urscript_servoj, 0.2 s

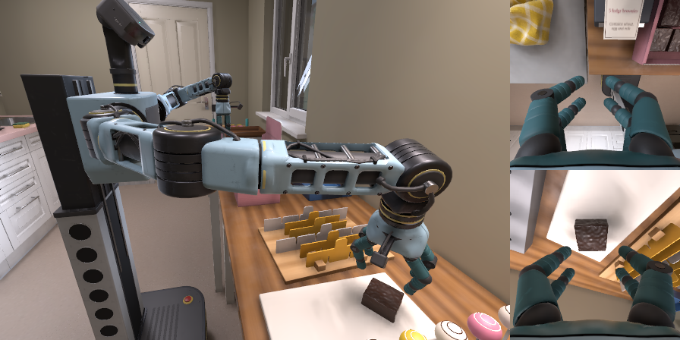R joints 93 58 -95 47 105 -78 -137, 583 -503 100, 22 17 -96, -56 83 2, 64, tips 19 -40 131, 19 40 131, -19 40 131, -19 -40 131. L joints 112 81 -91 126 -74 105 -42, 357 304 201, 0 0 -100, 0 -100 0, 28, tips 19 22 131, 19 -22 131, -19 -22 131, -19 22 131. Torso joints 662. Base. Camera 263 -785 420, 21 91 -35, 98 -22 1
servoj([1.6254, 1.0139, -1.6662, 0.8224, 1.8408, -1.3663, -2.3849]) # right
rq_move(109) # right
set_thumb([0.019, -0.040, 0.131]) # right
set_index([0.019, 0.040, 0.131]) # right
set_middle([-0.019, 0.040, 0.131]) # right
set_ring([-0.019, -0.040, 0.131]) # right
servoj([1.9581, 1.4078, -1.5819, 2.2042, -1.2956, 1.8287, -0.7384]) # left
rq_move(192) # left
set_thumb([0.019, 0.022, 0.131]) # left
set_index([0.019, -0.022, 0.131]) # left
set_middle([-0.019, -0.022, 0.131]) # left
set_ring([-0.019, 0.022, 0.131]) # left
set_torso([0.662])
set_base([0.000, 0.000, 0.0000])

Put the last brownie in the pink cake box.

servoj([1.5886, 1.0052, -1.6869, 0.8015, 1.8587, -1.3156, -2.4105]) # right
rq_move(108) # right
set_index([0.019, 0.041, 0.131]) # right
servoj([1.9550, 1.4106, -1.5848, 2.2077, -1.2993, 1.8247, -0.7389]) # left
set_torso([0.664])
